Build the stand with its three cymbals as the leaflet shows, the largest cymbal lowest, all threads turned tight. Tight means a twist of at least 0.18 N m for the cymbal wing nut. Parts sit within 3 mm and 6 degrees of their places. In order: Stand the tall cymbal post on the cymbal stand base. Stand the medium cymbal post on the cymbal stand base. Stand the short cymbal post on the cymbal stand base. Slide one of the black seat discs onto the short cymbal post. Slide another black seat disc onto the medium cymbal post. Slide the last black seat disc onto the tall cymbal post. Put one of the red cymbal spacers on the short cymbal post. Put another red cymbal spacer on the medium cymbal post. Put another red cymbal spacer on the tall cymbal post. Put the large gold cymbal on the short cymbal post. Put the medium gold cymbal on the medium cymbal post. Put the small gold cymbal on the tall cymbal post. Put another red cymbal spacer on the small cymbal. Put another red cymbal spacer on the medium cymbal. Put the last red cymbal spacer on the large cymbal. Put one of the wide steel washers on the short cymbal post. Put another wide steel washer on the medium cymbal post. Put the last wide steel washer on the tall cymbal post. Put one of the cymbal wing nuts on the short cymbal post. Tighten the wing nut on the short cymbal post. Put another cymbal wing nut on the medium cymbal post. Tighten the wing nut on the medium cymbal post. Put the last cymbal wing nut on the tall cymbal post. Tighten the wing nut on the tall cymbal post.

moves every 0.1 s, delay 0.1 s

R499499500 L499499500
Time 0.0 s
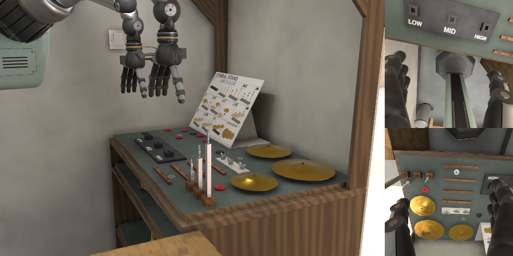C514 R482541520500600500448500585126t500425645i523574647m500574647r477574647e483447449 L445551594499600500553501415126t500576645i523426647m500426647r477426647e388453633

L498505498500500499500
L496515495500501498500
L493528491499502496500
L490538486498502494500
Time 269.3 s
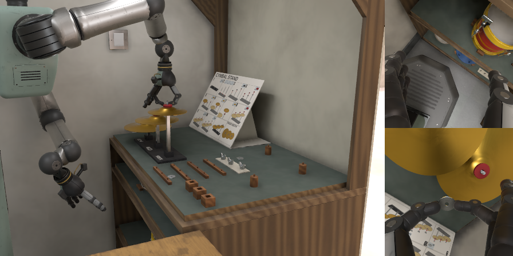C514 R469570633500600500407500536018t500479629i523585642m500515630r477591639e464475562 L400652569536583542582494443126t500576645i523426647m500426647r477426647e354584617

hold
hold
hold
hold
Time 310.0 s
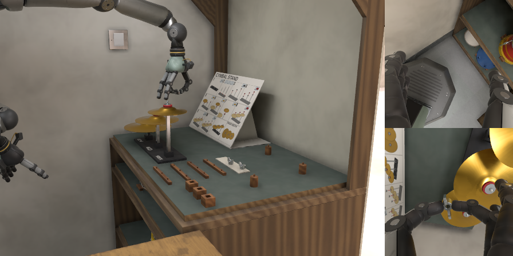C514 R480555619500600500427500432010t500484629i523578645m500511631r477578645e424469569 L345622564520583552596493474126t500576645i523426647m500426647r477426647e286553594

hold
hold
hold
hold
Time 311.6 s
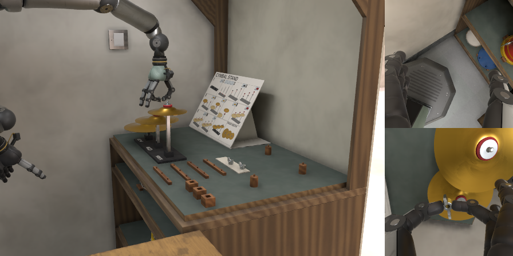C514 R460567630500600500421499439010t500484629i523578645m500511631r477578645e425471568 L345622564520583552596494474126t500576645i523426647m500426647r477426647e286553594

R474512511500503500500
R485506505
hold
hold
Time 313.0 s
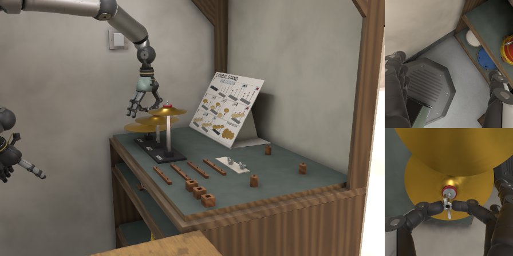C514 R450578633499600500419499441010t500484629i523578645m500511631r477578645e424476569 L345622564520583552596494474126t500576645i523426647m500426647r477426647e286553594

R495509502
hold
R498500500
hold
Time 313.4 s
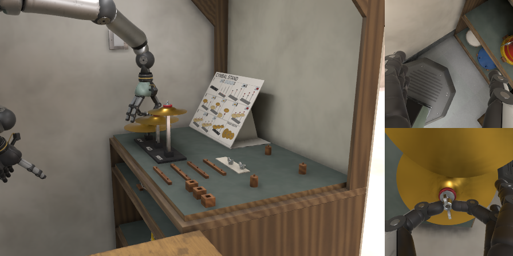C514 R449581633499600500419499442010t500484629i523578645m500511631r477578645e422478570 L345622564520583552596494474126t500576645i523426647m500426647r477426647e286553594

hold
hold
R498500500
R498501501
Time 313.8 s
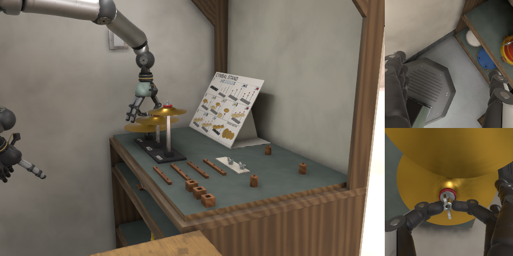C514 R449581633499600500419499442010t500484629i523578645m500511631r477578645e422479570 L345622564520583552596494474126t500576645i523426647m500426647r477426647e286553594

R498502501
R498503500
R498503499
R498502499
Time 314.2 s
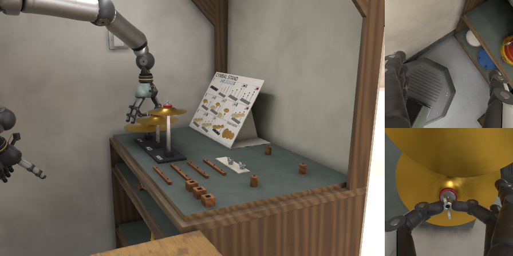C514 R449583634499600500419499442010t500484629i523578645m500511631r477578645e421480571 L345622564520583552596494474126t500576645i523426647m500426647r477426647e286553594

R498502499
hold
hold
Rt500504498m500491495
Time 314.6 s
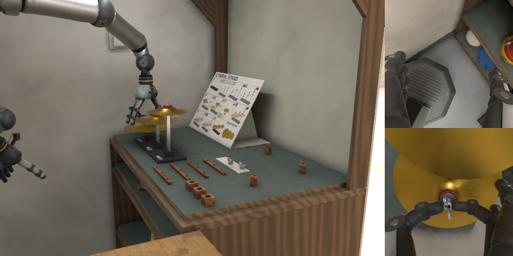C514 R449584634500600500419500442010t500483629i523578645m500511630r477578645e421480571 L345622564520583552596494474126t500576645i523426647m500426647r477426647e286553594

R498501500500504499500t500503499m500493496
R498501500500525499500t500504498m500492495
R498500500500547499500t500505498m500491495
R499500500500558499500t500506497m500490494
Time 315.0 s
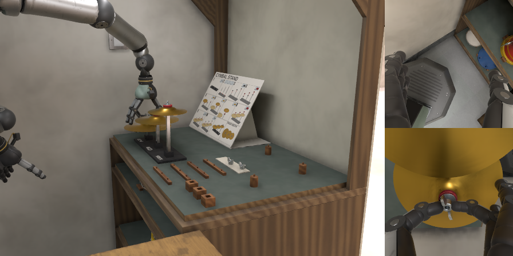C514 R449584634500600500403500474009t500483629i523578645m500510629r477578645e421483571 L345622564520583552596494474126t500576645i523426647m500426647r477426647e286553594

R499500500501559499500t500507497m500489494
R499500500501560499500t500508496m500488493
R500499499500561500500m500487493
R500499499500560500500
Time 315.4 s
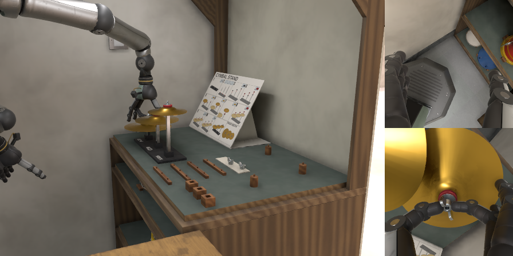C514 R449584635500600500420500560009t500484628i523578645m500510629r477578645e419488572 L345622564520583552596494474126t500576645i523426647m500426647r477426647e286553594

R499500499500559499500
R499499498500561499500
R499499497500559499500
R500499497500560499500
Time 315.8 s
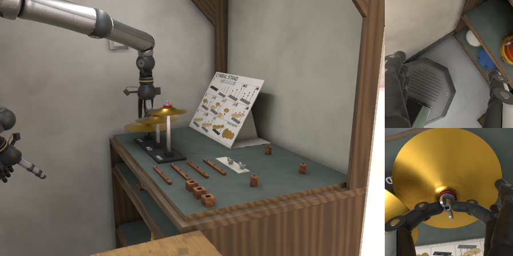C514 R449584635500600500496500600009t500484629i523578645m500510629r477578645e418491572 L345622564520583552596494474126t500576645i523426647m500426647r477426647e286553594

R499499498500560499500
R499499497500560499500
R498499497500556499500
R498499497500535500500
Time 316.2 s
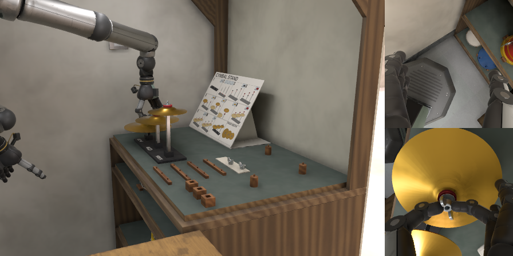C514 R450584634500600500574500567009t500484629i523578645m500510629r477578645e417493572 L345622564520583552596494474126t500576645i523426647m500426647r477426647e286553594

R498499498500513500500
hold
hold
R498498498t500506497m500490495
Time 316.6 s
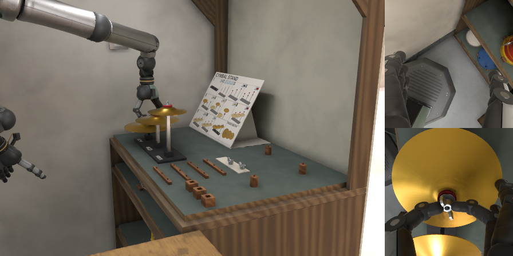C514 R450584634500600500582500558009t500484629i523578645m500510629r477578645e417493572 L345622564520583552596494474126t500576645i523426647m500426647r477426647e286553594

R497496498t500502499m500496499
R496492498t500499500m500500499
R495487498500495500500m500500499
R496485498500475500500t500499500m500500499
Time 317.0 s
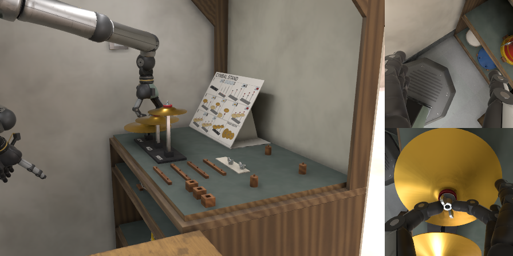C514 R450582634500600500580500560010t500483629i523578645m500511630r477578645e419492570 L345622564520583552596494474126t500576645i523426647m500426647r477426647e286553594

R497487499500453501500t500498500i500503499m500503500r500503499e504487499
R498490499500442501500t500499500i500512494m500504501r500513493e503487501
R498492500500439501500t500501500i500517491r500517490
R498496500500440501500t500501500i500515490m500502501r500517489
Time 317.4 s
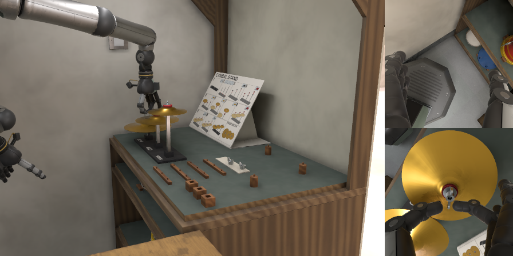C514 R449578634500600500514500599014t500482629i523588640m500514630r477588640e422488569 L345622564520583552596494474126t500576645i523426647m500426647r477426647e286553594

R499498499500440500500i500511492r500512491
R498498499500441500500i500509493m500501500r500508494e502486502
R498498500500440500500e501480503
R498498499500439501500r500504496
